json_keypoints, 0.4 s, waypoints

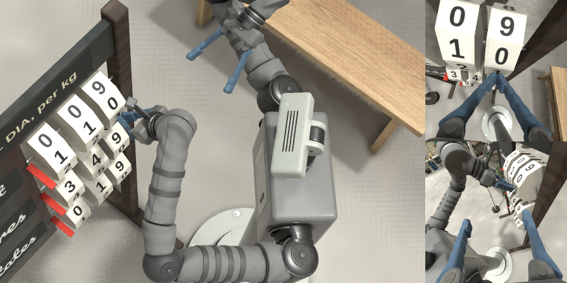R 262 -205 1428, 60 60 -53, 66 -74 -10, 124. L 482 -113 1336, 51 -44 -74, -65 -76 0, 0. Camera 416 667 3048, -9 -38 -92, -100 3 8
{"right": {"points": [190.3, -277.8, 1491.0, 214.8, -151.8, 1435.1, 309.9, -259.0, 1420.8]}, "left": {"points": [420.5, -59.9, 1424.7, 475.6, -120.2, 1336.2, 488.6, -104.9, 1336.2]}}

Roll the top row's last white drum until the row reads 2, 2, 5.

{"right": {"points": [190.2, -277.7, 1491.0, 214.8, -151.9, 1435.0, 309.8, -259.1, 1420.8]}, "left": {"points": [441.4, -76.8, 1442.8, 495.9, -136.9, 1353.9, 508.9, -121.6, 1353.8]}}
